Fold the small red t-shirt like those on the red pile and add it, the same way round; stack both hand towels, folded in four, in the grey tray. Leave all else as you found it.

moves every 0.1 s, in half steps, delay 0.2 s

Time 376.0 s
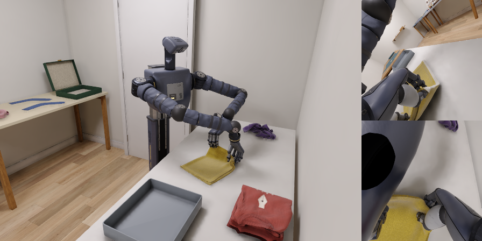C522 R577681550465590475573543553004t516540622i521559624m504561624r487558622l472560609e502608549 L555667571496598480579515559000t518456622i524441626m503443626r487450622l473447609e612611663

R503500501t503522490i499486495m500493497r500498500l500498500
R503500503
R503498503t502523489i499485494m500493497
Rt503523489m501492497r500498499l500499500
hold
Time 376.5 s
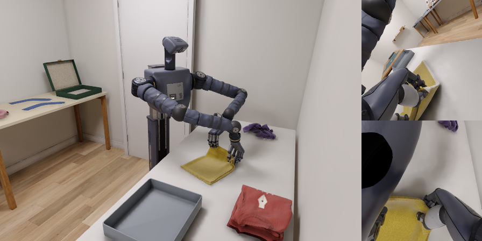C522 R578681550465590475573543553003t516541622i520558625m504559624r487556622l472557609e502608550 L555667571496598480579515559000t518456622i524441626m503443626r487450622l473447609e612611663

hold
Ri498484494m500492497
Rl500499500
hold
Rt502524489m500492497r500499500
R500498500t502524488i498484494
R498484494502500495500 L497498499
R498470488506500489500t503525488i498483493r501498500l500499500 L497496497502498499500
R493462481510500487500t503525488 L494492496501498497500
